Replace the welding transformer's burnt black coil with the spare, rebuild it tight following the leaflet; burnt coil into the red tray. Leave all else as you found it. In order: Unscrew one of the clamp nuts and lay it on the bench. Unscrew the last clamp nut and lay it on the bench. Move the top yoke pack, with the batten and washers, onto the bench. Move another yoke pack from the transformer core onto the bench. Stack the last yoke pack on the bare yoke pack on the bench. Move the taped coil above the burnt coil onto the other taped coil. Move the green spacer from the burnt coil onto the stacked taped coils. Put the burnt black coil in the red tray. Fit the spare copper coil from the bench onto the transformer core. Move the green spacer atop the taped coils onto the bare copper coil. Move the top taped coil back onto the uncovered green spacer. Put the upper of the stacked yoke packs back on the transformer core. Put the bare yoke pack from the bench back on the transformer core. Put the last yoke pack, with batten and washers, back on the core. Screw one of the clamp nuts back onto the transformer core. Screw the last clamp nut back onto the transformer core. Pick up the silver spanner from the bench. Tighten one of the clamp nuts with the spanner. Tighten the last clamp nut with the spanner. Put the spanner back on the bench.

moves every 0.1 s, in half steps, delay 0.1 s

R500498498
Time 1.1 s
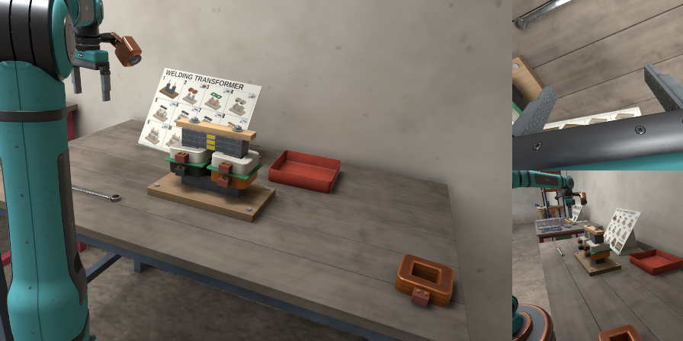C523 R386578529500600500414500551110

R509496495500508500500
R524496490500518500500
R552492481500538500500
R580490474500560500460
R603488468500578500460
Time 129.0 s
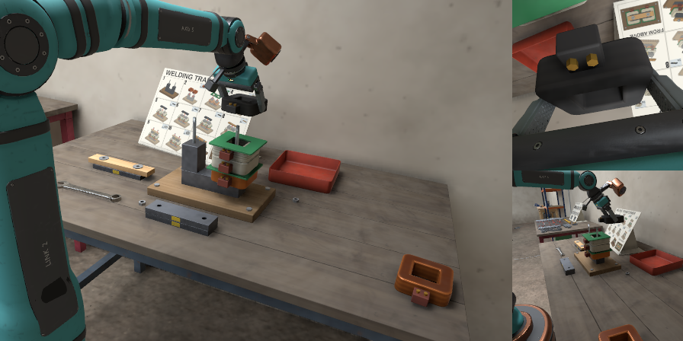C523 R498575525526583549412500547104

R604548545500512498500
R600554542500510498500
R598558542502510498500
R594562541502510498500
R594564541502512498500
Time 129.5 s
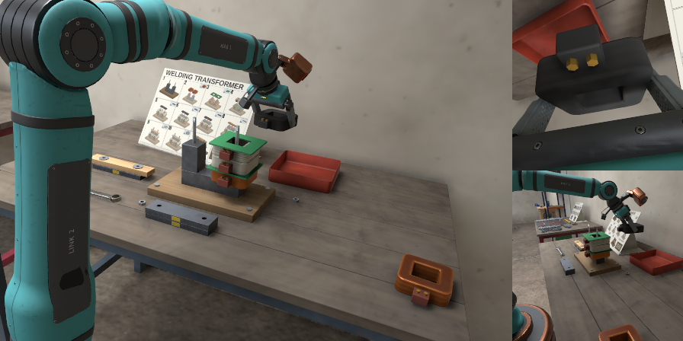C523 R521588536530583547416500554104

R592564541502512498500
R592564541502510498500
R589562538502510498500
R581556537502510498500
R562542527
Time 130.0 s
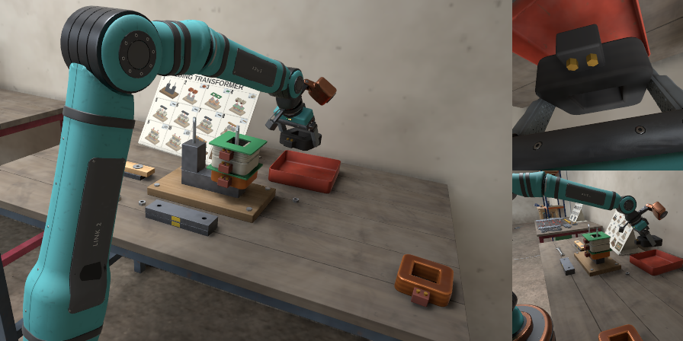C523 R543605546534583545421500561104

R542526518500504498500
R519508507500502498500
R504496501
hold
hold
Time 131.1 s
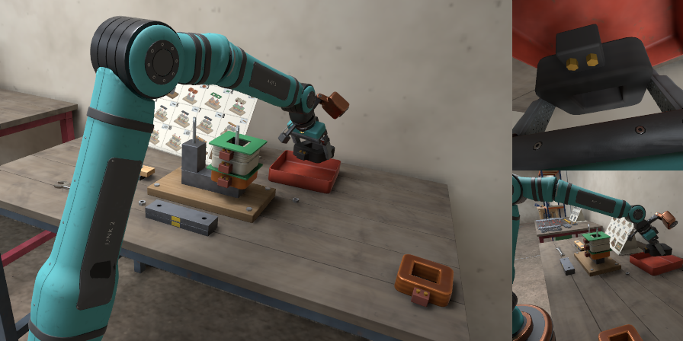C523 R553614547537582543425500566104

R500558490
R497556495
R496550497
R496538497
R496524497
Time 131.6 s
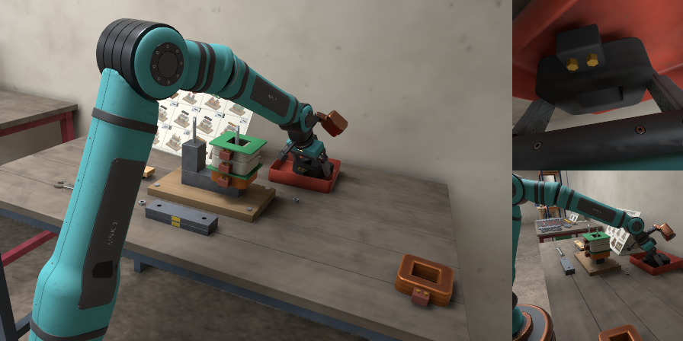C523 R554628544538583542426500567104

R498506498
R498502500500500500510
hold
hold
hold
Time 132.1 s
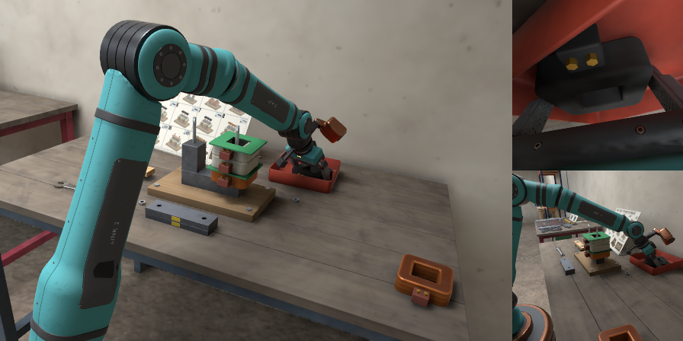C523 R554632545538583542426500567110

R498498498
hold
hold
R498480498
R498460498
R500428498
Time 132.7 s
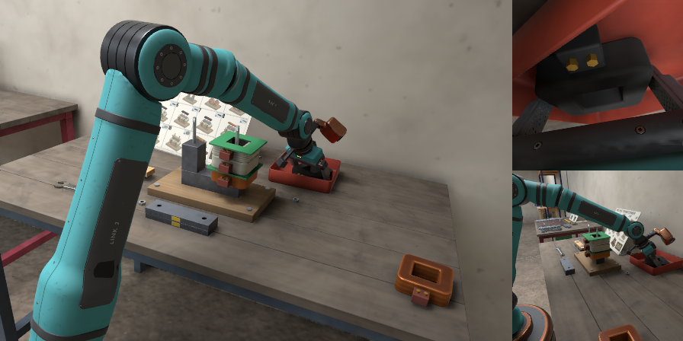C523 R554630544538583542426500567110

R501408492
R505410470
R512424441500498500500
R521456404500494500500
R528480375500492500500
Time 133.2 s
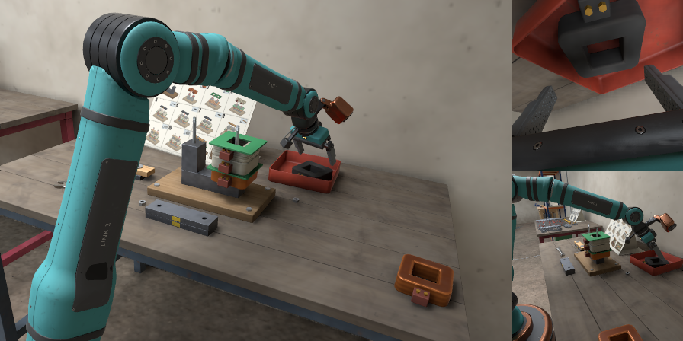C523 R555614538538583542426500567110

R532498353500492500500
R533502345500494500500
R534502344500494500500
R536502344498492500500
R536502344498492500500
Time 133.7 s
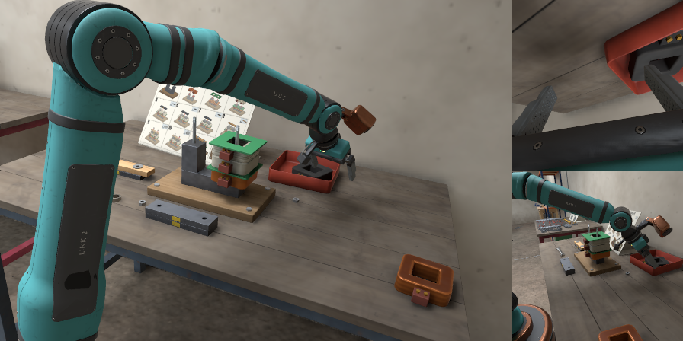C523 R563613506535582545422499562110

R535502346498492500500
R533502345500494500500
R534502344500494500500
R534502344498492500500
R536502344498492500500
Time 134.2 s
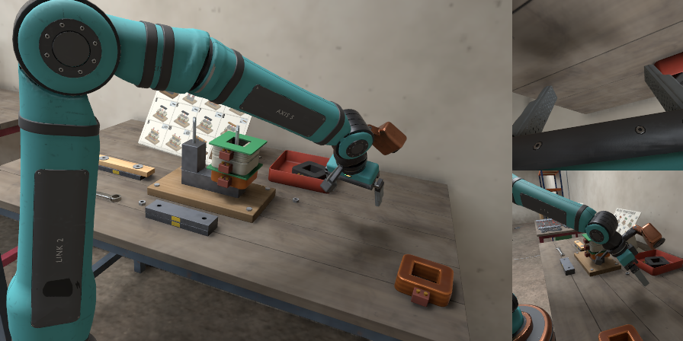C523 R571614471532582547418499557110

R535502346498492500500
R536504344498494500500
R536502344498492500500
R534502344498492500500
R536502344500492500500
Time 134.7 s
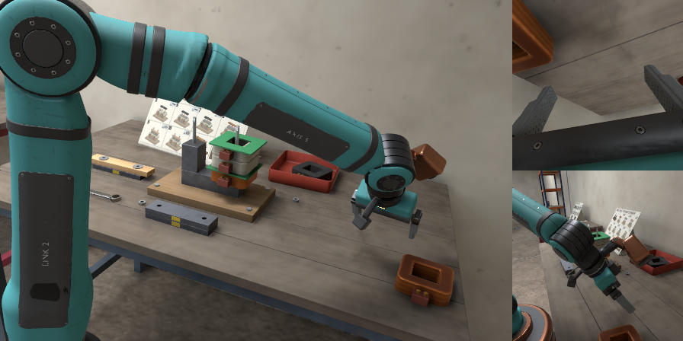C523 R580615433529582549414500551110

R535502348498494500500
R533502358498494500500
R528502375498494500500
R521500406
R513500435
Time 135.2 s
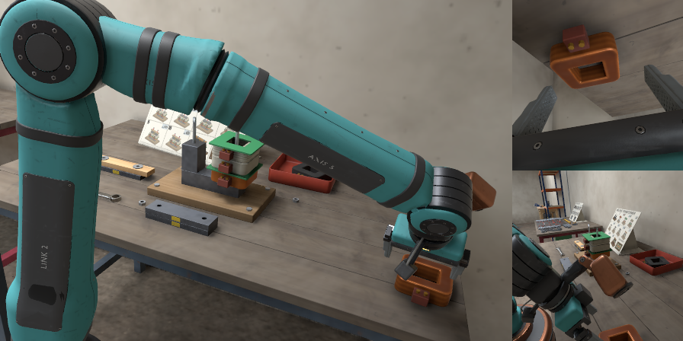C523 R587616403527582551412500547110

R506500467
hold
hold
R498496500
R498496500500498500500
hold
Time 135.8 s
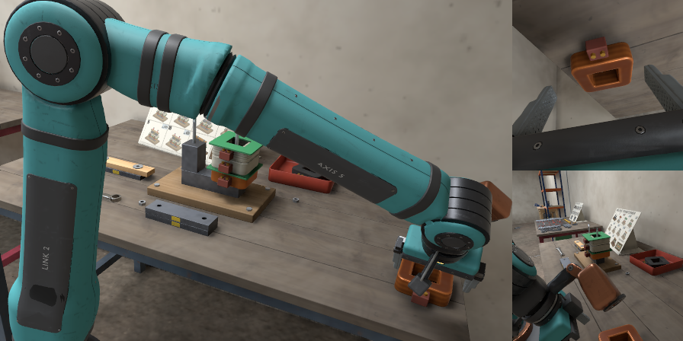C523 R588616399527582550412500547110

hold
R502506511
R506514523
R514532545
R522542559
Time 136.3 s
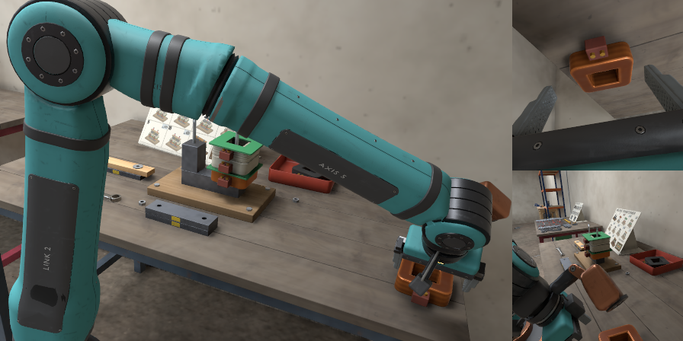C523 R589618401526582551411500546110

R524548561
R521546554
R515538541
R512532533
R510526522
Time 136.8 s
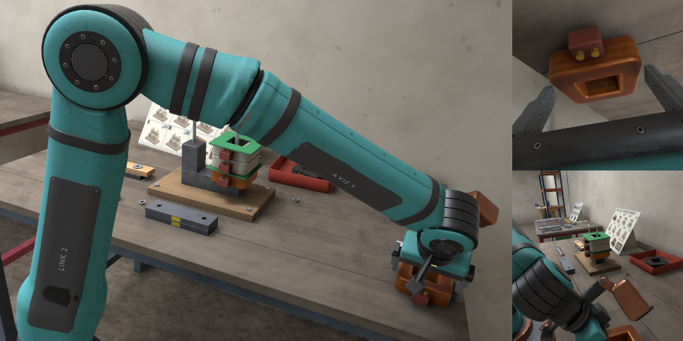C523 R594629413526582550411500546110

R507520517
R504512511
hold
hold
hold
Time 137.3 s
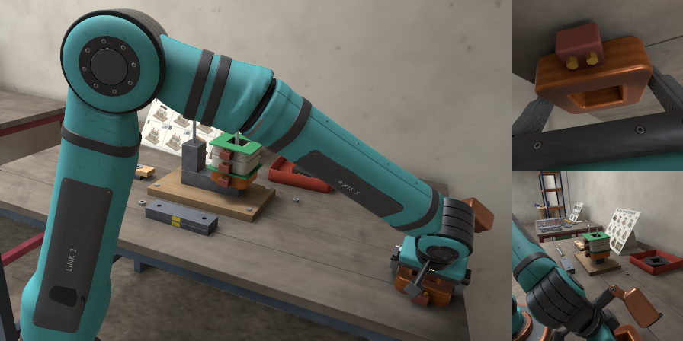C523 R596633416526582550411500546110

R498498500500500500460
R498498500500500500460
R498498500500500500460
R498498500500500500490
R498498500500500500490
R498498500500500500490
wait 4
R498480500
R493460503
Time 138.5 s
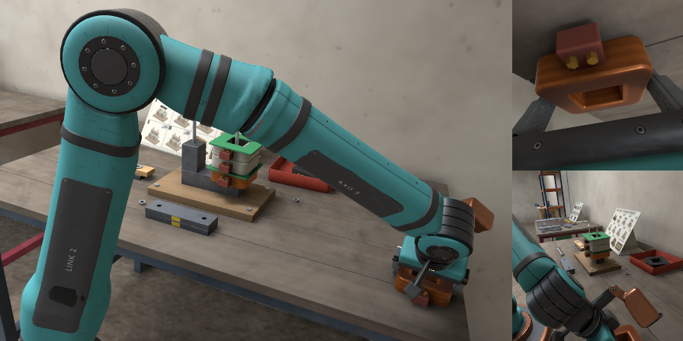C523 R596633416526582550411500546104

R478436512
R457420527
R430410540
R413412554500498498500
R404416562
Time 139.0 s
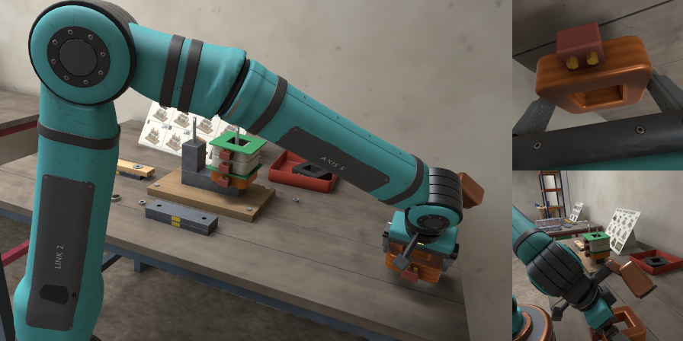C523 R586618423526583550411500546104

R401422566502496498500
R401424566
R399422565
R401422566502498500500
R401422566502496500500
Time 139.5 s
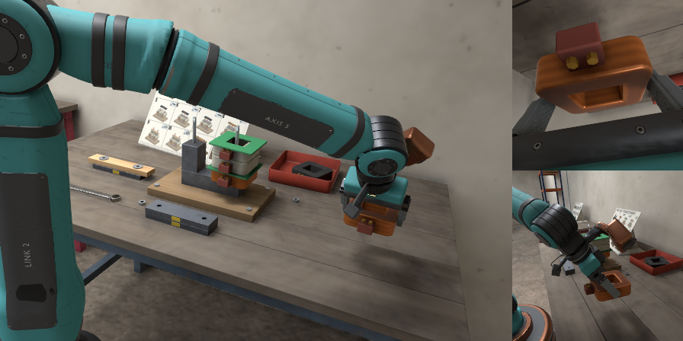C523 R566605437525583550410500545104

R401422566
R401422566
R399422565500498498500
R399422565500496498500
R399424565
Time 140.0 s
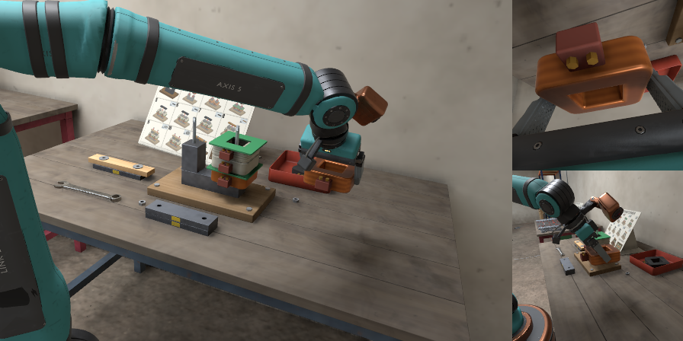C523 R542588453524583550410501543104

R399428567
R396434569502498500500
R394438571502496500500
R392444572
R392450572
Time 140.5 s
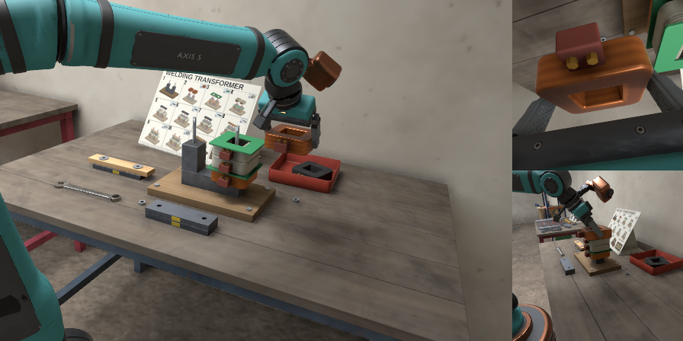C523 R522577467523583551409500541104

R389458574504496501500
R389464574
R387470575502496500500
R387476575
R385482577502496500500
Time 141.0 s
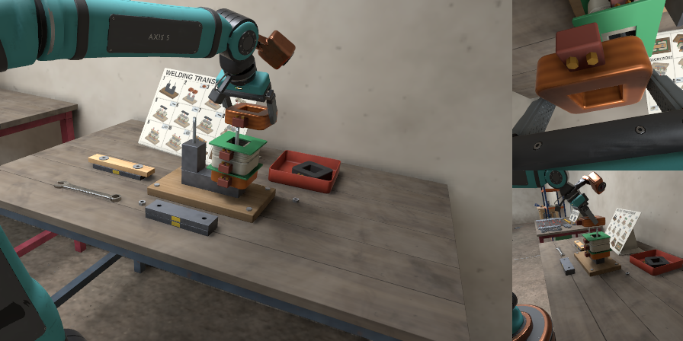C523 R495570486522583551408500540104

R385486575
R385488577
R387490575502496500500
R396498571
R410508559502496500500
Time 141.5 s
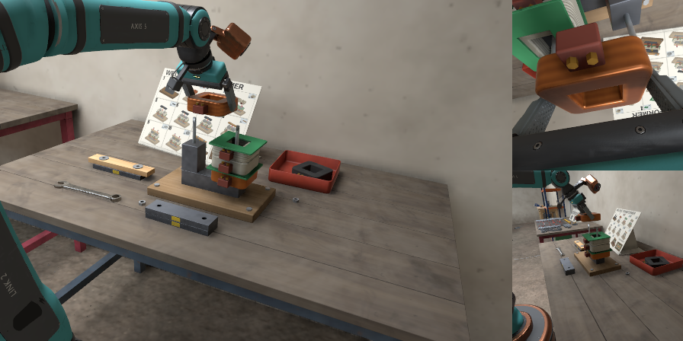C523 R473569501522583552408500538104

R438536540
R464564522
R486588508
R496594501
R500578498
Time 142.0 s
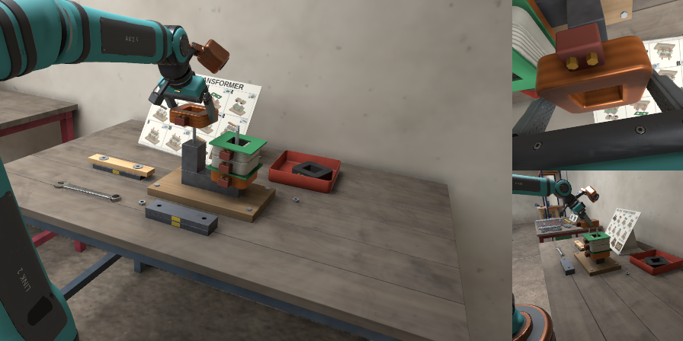C523 R462585509521582553407500537104

R499556496
R501526496
hold
hold
R499490496
